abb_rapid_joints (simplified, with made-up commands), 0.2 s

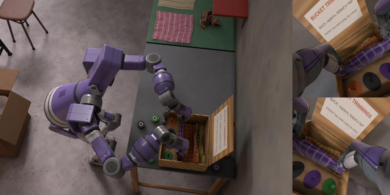R joints 129 55 -76 100 68 -79 45, 612 -240 934, 0 0 -100, 100 0 0, 0, tips 15 39 126, 21 52 126, 4 49 127, -13 47 122. L joints 130 9 -78 83 57 -91 70, 613 -64 933, 0 0 -100, -100 0 0, 0, tips 14 -43 122, 21 -54 126, 4 -58 124, -12 -51 122. Torso joints 267. Base. Camera 524 -868 2583, -7 49 -87, 99 14 -1
T_ROB_R: MoveAbsJ [128.9,55.3,-76.4,100.3,68.4,-78.8,44.8], v10, fine, tool0;
T_ROB_R: g_MoveTo 0.0;
T_ROB_R: Set_thumb [15.1,39.3,125.6];
T_ROB_R: Set_index [21.3,52.0,125.9];
T_ROB_R: Set_middle [3.5,49.5,126.7];
T_ROB_R: Set_ring [-12.6,47.0,121.8];
T_ROB_L: MoveAbsJ [130.1,8.9,-77.9,82.6,56.9,-91.4,69.8], v10, fine, tool0;
T_ROB_L: g_MoveTo 0.0;
T_ROB_L: Set_thumb [13.9,-42.6,122.5];
T_ROB_L: Set_index [20.5,-53.6,125.8];
T_ROB_L: Set_middle [3.9,-58.2,124.3];
T_ROB_L: Set_ring [-12.5,-50.7,122.0];
Set_torso [266.8];
Set_base [0.0,0.0,0.0];

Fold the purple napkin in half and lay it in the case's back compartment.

T_ROB_R: MoveAbsJ [127.4,54.4,-77.0,98.5,67.3,-76.9,44.3], v80, fine, tool0;
T_ROB_R: Set_thumb [16.0,54.4,120.8];
T_ROB_R: Set_index [20.4,44.3,123.0];
T_ROB_R: Set_middle [4.5,43.4,123.7];
T_ROB_R: Set_ring [-12.6,47.7,121.8];
T_ROB_L: MoveAbsJ [128.8,8.5,-78.8,80.6,55.9,-89.4,69.0], v80, fine, tool0;
T_ROB_L: Set_thumb [16.1,-49.9,119.7];
T_ROB_L: Set_index [20.6,-44.6,122.4];
T_ROB_L: Set_middle [3.9,-58.9,124.3];
Set_torso [267.6];
Set_base [0.1,0.0,0.0];
